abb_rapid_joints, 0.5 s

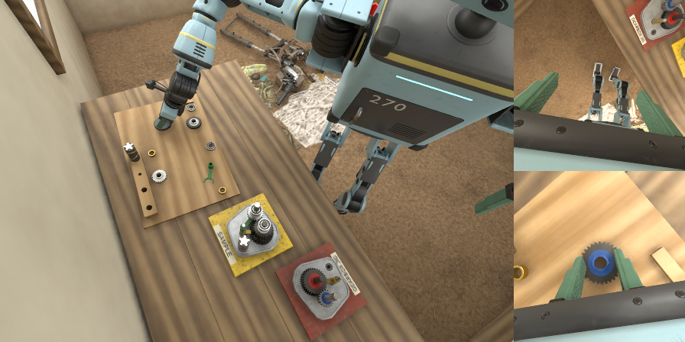R joints 102 107 -126 99 -138 41 97, 217 -732 797, 16 -47 -87, -95 -31 0, 41. L joints 119 39 -66 113 109 -114 79, 395 177 1181, 0 0 -100, 0 -100 0, 110. Torso joints 460. Base. Camera 724 -252 1624, -47 -9 -88, -34 93 9
T_ROB_R: MoveAbsJ [101.9,107.0,-126.1,98.8,-138.3,41.3,96.6], vmax, fine, tool0;
T_ROB_R: g_MoveTo 41.0;
T_ROB_L: MoveAbsJ [118.7,39.4,-65.6,112.6,109.4,-114.4,79.1], vmax, fine, tool0;
T_ROB_L: g_MoveTo 110.0;
Set_torso [460.1];
Set_base [0.0,0.0,0.0];

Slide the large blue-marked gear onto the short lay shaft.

T_ROB_R: MoveAbsJ [102.0,106.7,-126.7,98.5,-138.6,41.0,97.3], vmax, fine, tool0;
T_ROB_R: g_MoveTo 1.0;
Set_base [-0.1,0.1,0.0];
